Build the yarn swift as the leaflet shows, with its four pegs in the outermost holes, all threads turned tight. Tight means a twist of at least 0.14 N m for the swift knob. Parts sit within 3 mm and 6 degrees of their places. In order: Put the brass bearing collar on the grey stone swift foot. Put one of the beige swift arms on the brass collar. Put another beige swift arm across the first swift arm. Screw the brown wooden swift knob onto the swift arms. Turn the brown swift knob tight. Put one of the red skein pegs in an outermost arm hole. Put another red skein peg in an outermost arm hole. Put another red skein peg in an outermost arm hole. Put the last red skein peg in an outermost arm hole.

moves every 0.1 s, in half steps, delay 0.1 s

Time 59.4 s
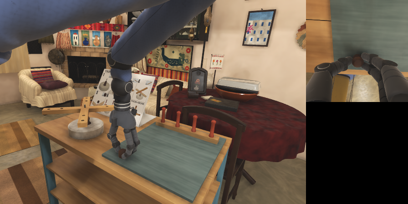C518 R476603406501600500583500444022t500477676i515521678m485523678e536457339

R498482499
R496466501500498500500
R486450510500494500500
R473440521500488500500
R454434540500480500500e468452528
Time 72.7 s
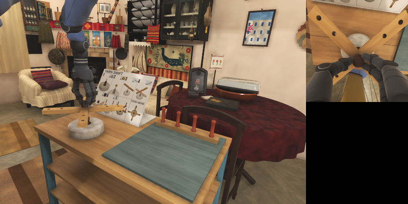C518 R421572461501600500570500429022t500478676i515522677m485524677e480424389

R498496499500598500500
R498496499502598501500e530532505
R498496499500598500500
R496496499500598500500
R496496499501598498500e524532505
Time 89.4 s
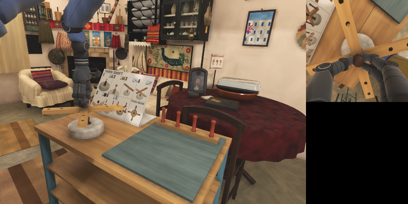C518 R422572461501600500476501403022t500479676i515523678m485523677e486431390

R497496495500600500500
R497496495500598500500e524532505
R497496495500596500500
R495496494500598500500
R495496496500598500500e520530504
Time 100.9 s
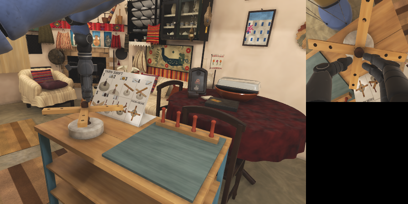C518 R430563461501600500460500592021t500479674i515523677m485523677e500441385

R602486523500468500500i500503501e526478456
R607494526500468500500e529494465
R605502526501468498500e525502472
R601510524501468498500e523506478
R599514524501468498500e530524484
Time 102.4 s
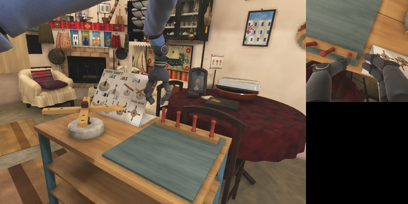C518 R515573480499600499404500526030t500473676i515526678m485526679e513447375

R543506511501486496500e516538509
R521502506501492498500e513532506
R506500502e505518506
hold
R496496501
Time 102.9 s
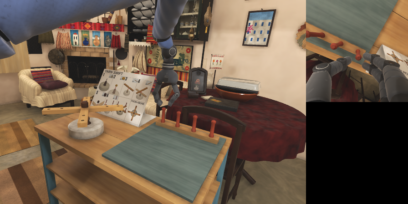C518 R521574481500600500402500519030t500473676i515526678m485526679e515452375

Rt500501500i500498500m500497499
R498506499t500504500i500495500m500495499
R496518499
R496534499t500503499i500497499m500497499
R498548499502500499500t500500501i500499500m500500501
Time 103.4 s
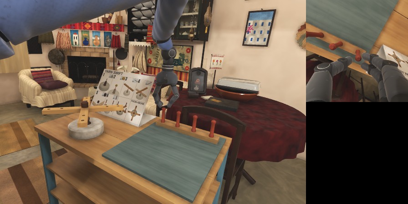C518 R521578481500600500402501519022t500477676i515521678m485521678e516454376

R498556499t500504499i500497499m500497499
R496556499t500510497i500492498m500492498
R496548501500500500500t500501500i500499500m500499500
R496534501t500497501i500502501m500502501e500524515
R496524499t500495502
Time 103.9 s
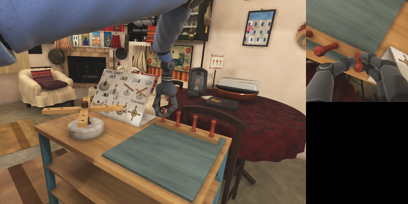C518 R521592481501600500402501519015t500480676i515518677m485519677e518463378

R498516499
R498510499
hold
hold
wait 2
Rt500501500i500499500m500499500
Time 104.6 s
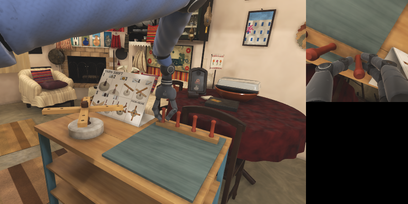C518 R521595481501600501402501519019t500478676i515520678m485520678e519464379

Rt500505500i500496500m500496500
hold
Rt500505500i500496500m500495500
Rt500499500i500499500m500501500
Rt500507497i500495498m500494498
Rt500517492i500487495m500487494
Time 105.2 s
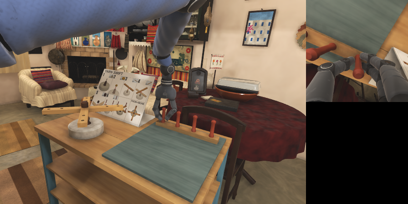C518 R521595481501600501402501519012t500482676i515516678m485517678e519464379

Rt500526487i500480491m500479491
Rt500525487
Rt500524488i500481492m500480492
Ri500482492
Rt500517492i500486494m500484494
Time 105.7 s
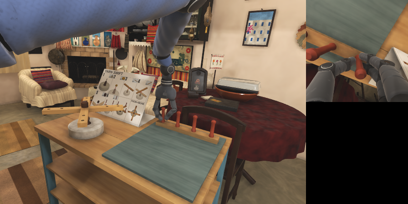C518 R521595481501600501402501519007t500485675i515514677m485516677e519464379

Rt500516493i500487495m500486494
hold
R498486499t500516493
R496472499
R483456493
R467444484
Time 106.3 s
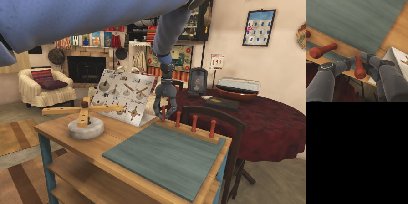C518 R519589480501600501402501519008t500485675i515514677m485516677e518461377

R443444468t500517492m500485494
R420454455t500518492i500486494m500484494e502464473
R411462450498500501500t500521490i500484493m500482493e502468473
R406462451t500523488i500482492m500480491e501472475
R407462449i500481492m500479491e501474477
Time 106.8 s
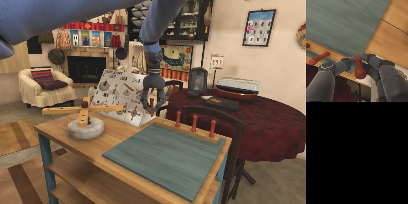C518 R497577468501600501402501519007t500486675i515514677m485516677e519450368

R407462449t500523488e501474477
R407462449e499478481
R404462450497498503500e496478484
R402464451e495478490
R401468455e490480497
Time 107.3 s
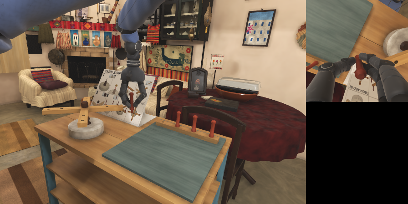C518 R475569456500600500402500519007t500486675i515514677m485516677e518442363

R396470462499500504500e486484506
R395476468e483488516
R391478475e475490528
R389482481e471492535
R387486487e466494542
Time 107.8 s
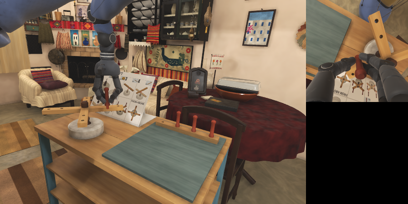C518 R444562447499600500402499519007t500486675i515514677m485516677e511437368

R387490493e462498549
R385494499497500503500e456500556
R387496501e453502559
R386496503t500522489i500482492e448504560
R386498503t500517492i500486494m500484493e447506559
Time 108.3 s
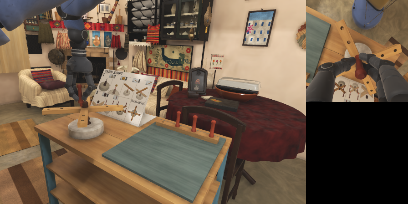C518 R417561448498600499402498519007t500486675i515514677m485516677e497436384

R388498504499500502500t500515493i500488495m500485494e443506558
R390498504t500516493i500487495e441506555
R394500503e440506553
R405500504501500502500t500516493e447508544
R432506504e465512533
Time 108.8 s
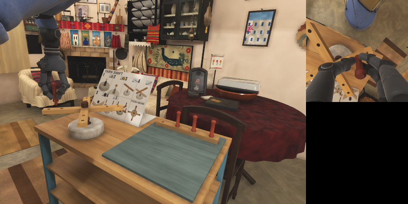C518 R386561449497600499402497519008t500485675i515514677m485516677e480436399

R462516501499500502500e482518524
R486516498e498516512
hold
R499500498
hold
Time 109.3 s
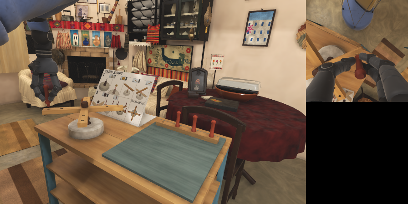C518 R383564449497600499402497519008t500485675i515514677m485516677e477438402

hold
hold
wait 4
R499504498
R500510494502500499500
R500512494
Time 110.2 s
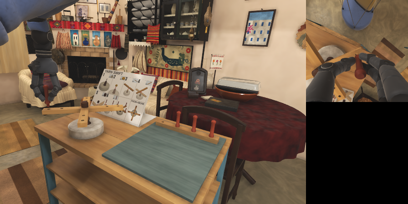C518 R384565449497600499402497519008t500485675i515514677m485516677e477439403

R499512496
R499514498
R498514499
R496516499
R496518499
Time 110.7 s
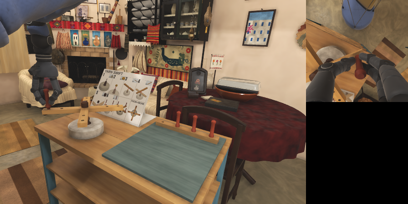C518 R384570448497600500402497519008t500485675i515514677m485516677e477442404

R496512499
hold
R498498499
hold
hold
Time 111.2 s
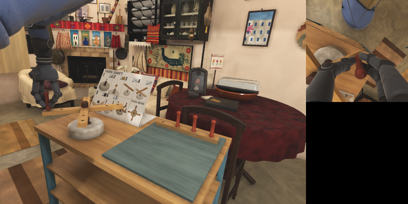C518 R384571448497600500402497519008t500485675i515514677m485516677e477443405

hold
Rt500509496i500492497m500491496
R498496499t500502500i500499500m500498500
Rt500499500i500501500m500501500
Rt500498500i500503500m500503500
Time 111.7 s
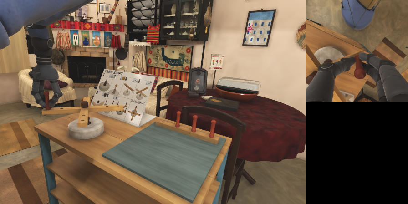C518 R384571448497600500402497519011t500483676i515516678m485517678e477443405

Rt500497500i500504500m500504500
Rt500494500i500507500m500506500
Rt500491500i500509500m500508500
Rt500493500i500506500m500505500
hold
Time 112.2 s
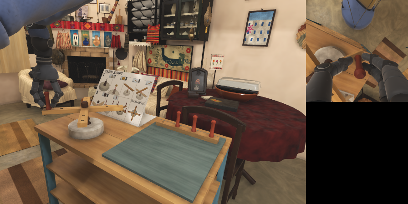C518 R384571448497600500402497519028t500474676i515524678m485525678e477443405

R498494499
R498480499
R496458499e499472483
R496436499
R504418499
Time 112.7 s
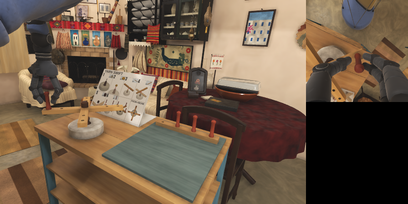C518 R384563448497600500402497519030t500473676i515525678m485525678e477437401

R522410503
R546416508e527452445
R574452510
R597484513499500498500
R604504515
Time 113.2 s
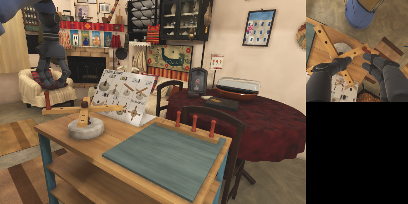C518 R400547450497600500402497519030t500473676i515525678m485525678e487428387

R604508517e555508456
R604510515501500498500e551508457
R602508514e548508458
R602508514e543510461
R604510517e540512464
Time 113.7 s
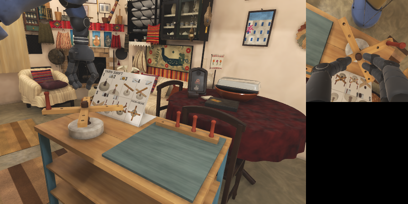C518 R429550454497600500402497519030t500473676i515525678m485525678e501431375

R604510517
R604512515501500496500
R604514515
R602514516e527512475
R602516516e523512478
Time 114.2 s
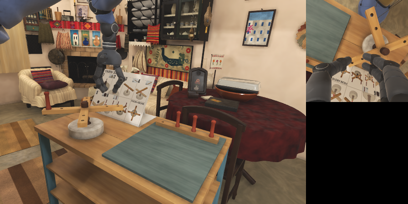C518 R458554458498600500402498519030t500473676i515525678m485525678e511434366

R602518514e525516480
R602520514501502496500
R602522514
R602524516
R600524516e516522495
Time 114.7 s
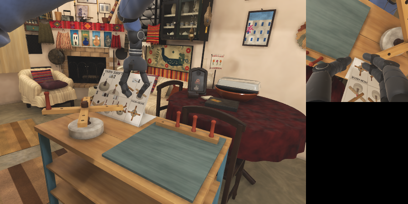C518 R490561462499600500402499520030t500473676i515525678m485525678e517440361

R600524516e513520498
R600524514e515524500
R600526514
R600526514501500496500
R602526516
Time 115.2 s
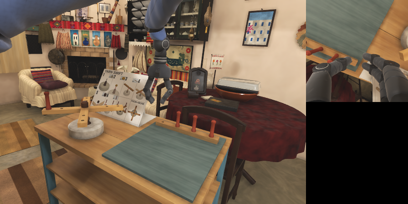C518 R516567465499600500402499519030t500473676i515525678m485525678e521446360

R598524515
R586522514e503526518
R572516511e501522519
R550512509e504524516
R530506505e508526509
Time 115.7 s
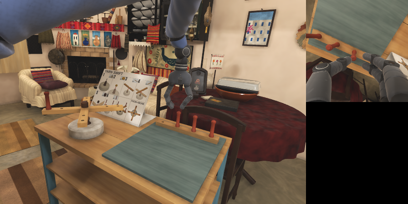C518 R538573469500600500402500519030t500473676i515525678m485525678e523452364

Re506520506
hold
R496496501
hold
hold
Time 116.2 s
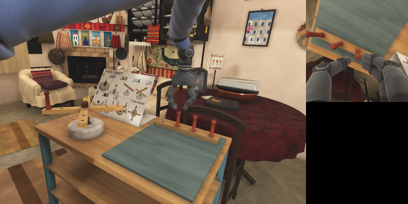C518 R540574469501600500402501519030t500473676i515525678m485525678e524453363

R496510501t500501500i500498500m500498500
R496522501t500504500i500496500m500495500
R496538501
R496550501t500499500i500501500m500499500
R496556501t500505499i500496499m500496499
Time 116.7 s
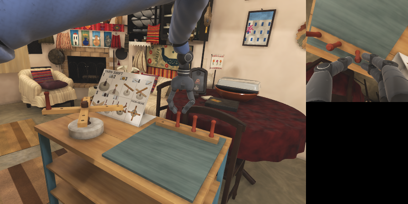C518 R540582469501600500402501519023t500476676i515522678m485521678e525458365

R496554499t500502500i500498500m500499500
R498540499501500498500t500506499i500496499m500496499e515548507
R498528499t500511496i500491497m500491497e516548503
R498522499t500499501i500501501m500501501
R496518499
